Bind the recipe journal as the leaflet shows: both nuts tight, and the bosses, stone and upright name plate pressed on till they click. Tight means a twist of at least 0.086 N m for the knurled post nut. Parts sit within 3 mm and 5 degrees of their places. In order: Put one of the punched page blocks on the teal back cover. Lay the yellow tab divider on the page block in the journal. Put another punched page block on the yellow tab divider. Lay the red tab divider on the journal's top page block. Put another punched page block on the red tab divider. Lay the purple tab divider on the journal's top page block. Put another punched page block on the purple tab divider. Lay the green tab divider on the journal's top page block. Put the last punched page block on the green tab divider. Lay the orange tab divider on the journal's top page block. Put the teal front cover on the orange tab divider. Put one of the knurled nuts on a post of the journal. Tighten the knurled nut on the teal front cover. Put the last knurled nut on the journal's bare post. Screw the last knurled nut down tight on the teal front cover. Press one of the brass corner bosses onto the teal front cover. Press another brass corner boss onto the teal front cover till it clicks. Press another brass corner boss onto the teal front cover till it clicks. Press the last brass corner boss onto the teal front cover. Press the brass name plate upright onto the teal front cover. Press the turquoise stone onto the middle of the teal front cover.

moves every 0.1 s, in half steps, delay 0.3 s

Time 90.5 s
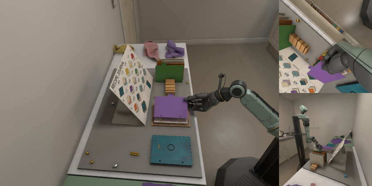C542 R550682433401507515510598516000t519548648i530563650m509563649r487545571e662683364

R500508497503500500500
R500504497508500499500
R500502497514500498500
R500500497517500498500
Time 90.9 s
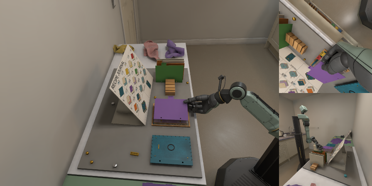C542 R549684431401507515510598515000t519548648i530563650m509563649r487545571e663683363

R501500496517500498500
R501500496514500498500
R501498498507500500500
hold
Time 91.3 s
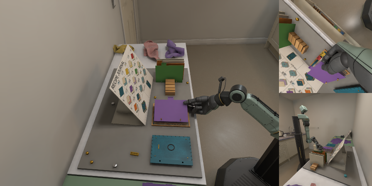C542 R549685430401507515511596524000t519548648i530563650m509563649r487545571e665683361

hold
R500500500t502517494i498492497m499493496
Rt501506498i499497499m500497499
Rt500499500i500501500m500501500
